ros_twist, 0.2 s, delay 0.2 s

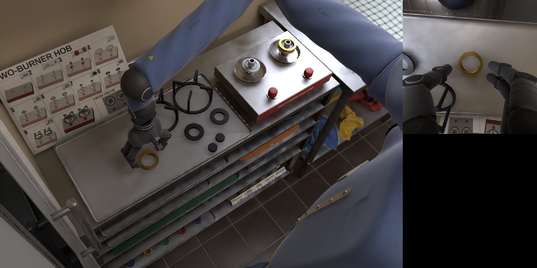R 686 83 61, 0 0 -100, 20 98 0, 78, tips 0 -51 177, 15 49 178, -15 49 178. Base. Camera 143 457 1229, 34 -40 -85, -71 -70 4

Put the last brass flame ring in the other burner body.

twist: {linear: {x: 0.001, y: 0.004, z: -0.064}, angular: {x: 0.00, y: 0.00, z: 0.00}}
gripper: {position: 0.078}
thumb: {thumb_x: 0.000, thumb_y: 0.000, thumb_z: 0.000}
index: {index_x: 0.000, index_y: 0.000, index_z: 0.000}
middle: {middle_x: 0.000, middle_y: 0.000, middle_z: 0.000}
cmd_vel: {linear: {x: 0.000, y: 0.000}, angular: {z: 0.00}}
